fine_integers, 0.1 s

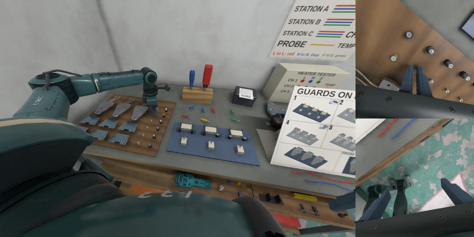R 346 -319 109, 0 0 -100, 0 -100 0, 110. L 479 401 33, 1 1 -100, -77 -64 -1, 9. Base. Head 29 43. Camera 101 41 458, 64 36 -68, 49 -87 0
34594,-31947,10950,31415,-21,22,11000,47907,40091,3321,-28331,13359,-120,877,0,0,0,5132,7508

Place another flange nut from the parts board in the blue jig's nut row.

34592,-31962,10934,31418,-17,21,11000,47869,39956,4621,-28333,13359,-120,745,2,-1,0,5128,7508
